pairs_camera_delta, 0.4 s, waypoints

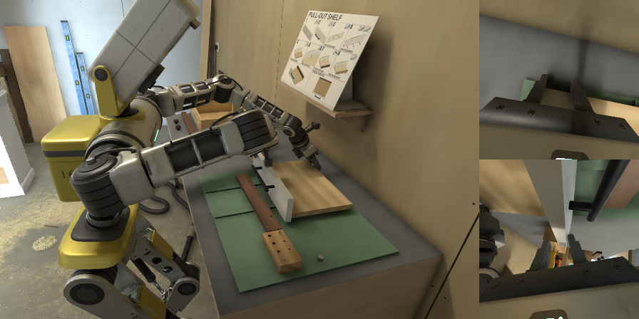R 77 -28 1112, 3 30 95, -90 43 -11, 35. L 300 17 1192, 53 66 53, 27 46 -85, 45. Base. Camera 1431, 2 -88 -48

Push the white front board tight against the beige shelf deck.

R: position x=+2 y=+0 z=-4 rotation rx=+1.1 ry=+6.0 rz=-2.3 grip=-4 | L: position x=+1 y=+6 z=+4 rotation rx=-1.0 ry=-1.9 rz=+2.7 | base forward=+0 left=+0 turn_left=+0.0
